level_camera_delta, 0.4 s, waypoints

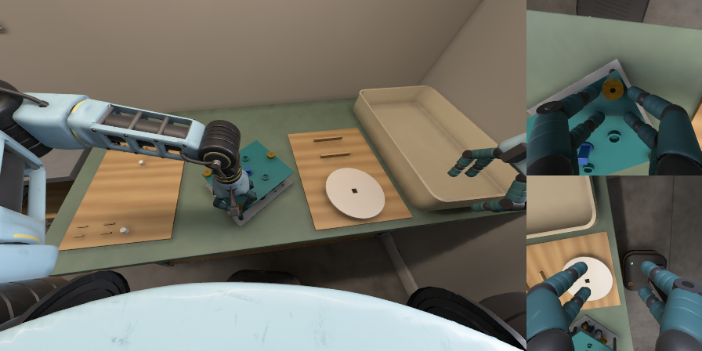R 432 311 173, 1 100 0, -3 0 -100, 63, tips 19 -40 131, 19 40 131, -19 40 131, -19 -40 131. L -77 450 213, -1 100 0, -98 -1 -21, 32, tips 18 23 131, 19 -25 131, -19 -20 130, -19 20 130. Base. Camera 1350, 0 84 55, 100 0 0

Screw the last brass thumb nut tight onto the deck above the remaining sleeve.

R500500500500500500501t500499500i500500500m500501501r500500500 L489501489501413500498t500500500i500501500m500497501r500503501
